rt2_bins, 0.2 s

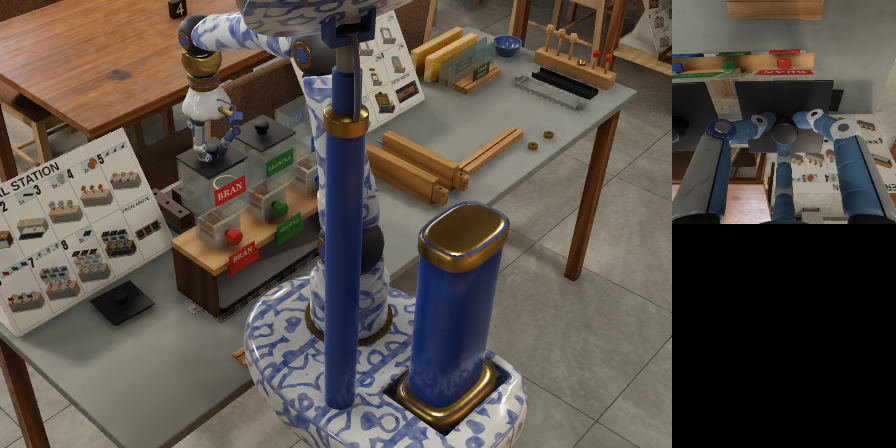R 463 -32 373, 1 -2 -100, 52 85 -1, 23, tips 0 -19 146, 18 10 145, -17 10 145. Base. Camera -711 868 1342, 53 -58 -62, -73 -69 1

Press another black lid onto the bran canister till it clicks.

0 128 128 124 128 128 128 240 128 128 128 128 128 128 128 128 128 128 128 128
